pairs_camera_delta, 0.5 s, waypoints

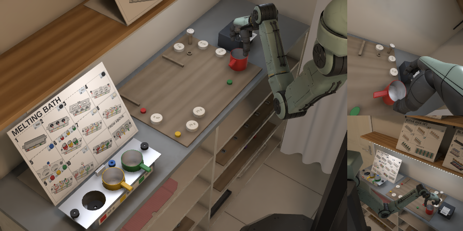R 271 -288 2069, 0 69 72, -31 -69 65, 85, tips 20 4 149, 30 108 150, 8 108 150, -13 49 80. Base. Camera 1422, 0 -69 -72

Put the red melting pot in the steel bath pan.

position x=+1 y=+34 z=+35 grip=-1 thumb thumb_x=+0 thumb_y=+0 thumb_z=+0 index index_x=+0 index_y=+0 index_z=+0 middle middle_x=+0 middle_y=+1 middle_z=+0 ring ring_x=+0 ring_y=+0 ring_z=+0 | base forward=+0 left=+0 turn_left=+0.0
